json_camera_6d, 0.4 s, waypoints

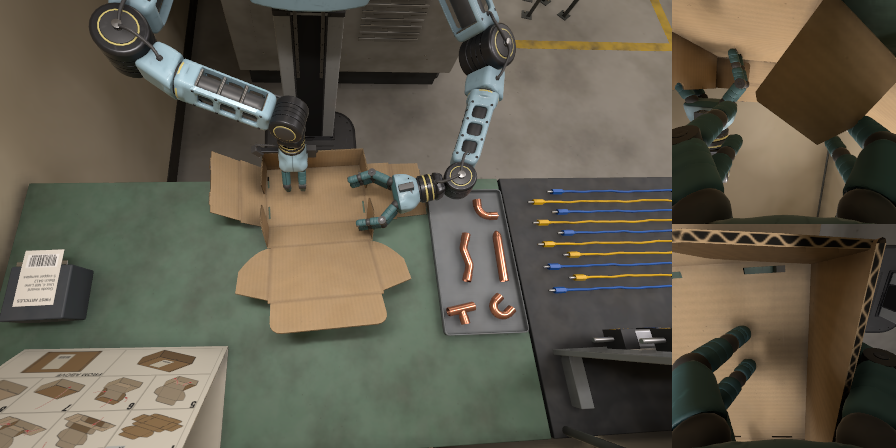R -104 -128 857, -6 34 94, -5 -94 34, 60, tips 19 -38 131, 19 38 131, -19 39 131, -19 -37 131. L 52 -48 754, -97 20 15, 17 96 -22, 88, tips 18 53 131, 19 -51 131, -19 -50 132, -19 50 131. Base. Camera 795, 6 -31 -95
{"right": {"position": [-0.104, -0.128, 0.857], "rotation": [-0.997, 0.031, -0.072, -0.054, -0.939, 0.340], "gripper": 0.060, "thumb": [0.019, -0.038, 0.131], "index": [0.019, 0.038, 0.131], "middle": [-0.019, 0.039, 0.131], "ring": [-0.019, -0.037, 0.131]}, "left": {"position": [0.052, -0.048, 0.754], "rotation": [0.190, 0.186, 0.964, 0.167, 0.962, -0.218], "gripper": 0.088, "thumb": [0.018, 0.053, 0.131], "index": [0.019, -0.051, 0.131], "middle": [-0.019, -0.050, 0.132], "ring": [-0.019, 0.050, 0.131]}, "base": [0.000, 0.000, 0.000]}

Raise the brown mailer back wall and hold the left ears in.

{"right": {"position": [-0.106, -0.124, 0.865], "rotation": [-0.997, 0.027, -0.073, -0.048, -0.949, 0.311], "gripper": 0.063, "thumb": [0.019, -0.041, 0.132], "index": [0.019, 0.038, 0.131], "middle": [-0.019, 0.037, 0.131], "ring": [-0.019, -0.041, 0.131]}, "left": {"position": [0.046, -0.108, 0.772], "rotation": [0.070, 0.230, 0.971, 0.071, 0.969, -0.235], "gripper": 0.079, "thumb": [0.018, 0.044, 0.132], "index": [0.019, -0.051, 0.131], "middle": [-0.019, -0.050, 0.132], "ring": [-0.019, 0.051, 0.131]}, "base": [0.000, 0.000, 0.000]}
